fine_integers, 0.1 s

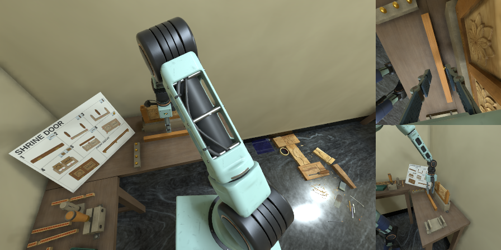R 502 227 110, -3 -1 -100, 99 16 -3, 40. Base. Camera -6 133 793, 60 -2 -80, -3 -100 0
50179,22686,11009,-20277,-23764,417,3972,0,0,0

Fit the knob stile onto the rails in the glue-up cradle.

50155,23292,8498,-20444,-23793,57,3972,4,0,0
